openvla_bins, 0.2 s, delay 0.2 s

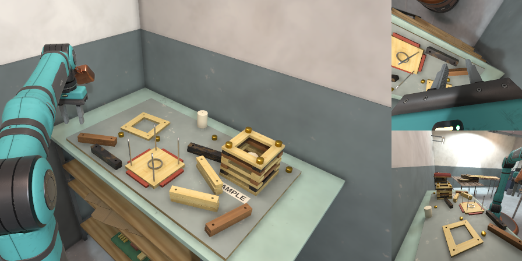R -423 -37 1049, -3 83 56, -100 -2 -1, 42. Base. Camera 789, 2 -82 -57

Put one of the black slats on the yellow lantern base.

138 137 138 129 106 111 96 128 128 128
